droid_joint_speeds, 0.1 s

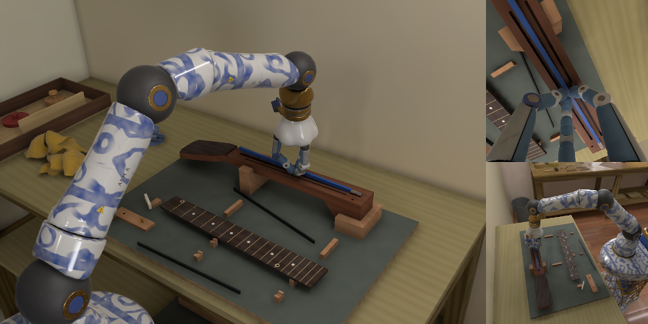R joints -2 40 -20 68 20 70 39, 639 -73 103, 12 9 -99, 52 -85 -1, 2, tips 0 -7 145, 11 6 147, -6 3 145. Torso joints 505. Base. Camera -242 -632 777, 66 53 -53, 60 -80 -5

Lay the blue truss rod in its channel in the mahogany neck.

[0.00, 0.02, 0.00, -0.04, 0.00, 0.02, 0.01, 0.96, 0.000, 0.000, 0.000, 0.000, 0.000, 0.000, 0.000, 0.000, 0.000, 0.000, 0.000, 0.000, 0.00]
